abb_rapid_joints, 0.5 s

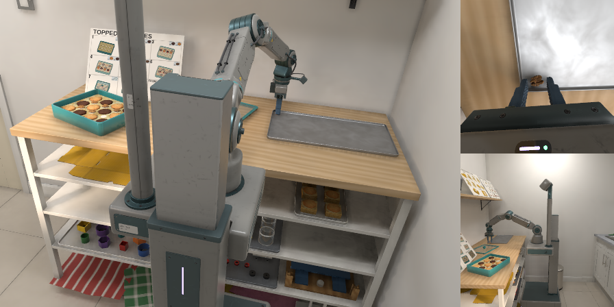R joints -3 58 -25 66 24 60 62, 704 -111 27, 0 0 -100, -100 -8 0, 34. Torso joints 532. Base. Camera -745 -189 630, 85 16 -50, 22 -97 6
MoveAbsJ [-2.9,58.3,-24.8,65.9,24.1,60.5,62.0], vmax, fine, tool0;
g_MoveTo 34.1;
Set_torso [531.9];
Set_base [0.0,0.0,0.0];

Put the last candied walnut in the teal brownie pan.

MoveAbsJ [-2.8,59.1,-24.5,66.0,24.3,59.6,61.9], vmax, fine, tool0;
Set_base [0.0,0.1,0.0];
